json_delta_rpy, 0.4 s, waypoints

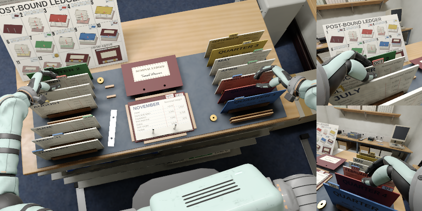R 395 -335 174, 14 61 -78, 99 -9 11, 13, tips 13 26 105, 17 53 105, 3 52 105. L 552 336 133, 13 -61 -78, -99 -8 -10, 14, tips 13 -26 105, 18 -52 106, 3 -52 105. Base. Camera 57 90 1132, 32 -8 -95, -21 -98 1

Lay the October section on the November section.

{"right": {"position": {"x": 0.0, "y": -0.1, "z": -0.1}, "thumb": {"thumb_x": -0.1, "thumb_y": 0.1, "thumb_z": 0.0}, "middle": {"middle_x": 0.0, "middle_y": -0.3, "middle_z": 0.8}}, "left": {"rotation": {"roll": -0.1, "pitch": 0.0, "yaw": 0.0}, "grip": 0.00, "thumb": {"thumb_x": 3.0, "thumb_y": -21.5, "thumb_z": -8.4}, "index": {"index_x": 0.1, "index_y": 0.4, "index_z": 0.0}, "middle": {"middle_x": 0.3, "middle_y": 0.5, "middle_z": 0.0}}, "base": {"forward": 0.1, "left": 0.2, "turn_left": 0.0}}
